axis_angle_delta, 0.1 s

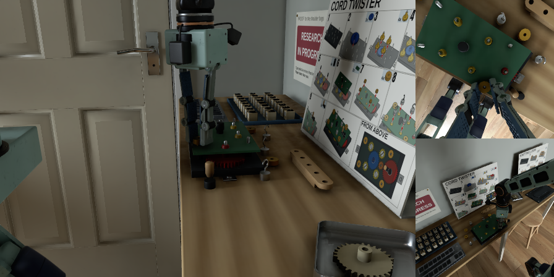R 432 46 67, 0 1 -100, 72 -69 -1, 22. Base. Camera 401 -610 261, 7 95 -30, 100 -8 -2

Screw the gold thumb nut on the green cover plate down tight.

position: 0.1 0.0 0.0; rotation: 0.00 0.02 -1.00 28.0; gripper: 1.3
base: 0.0 0.0 0.0
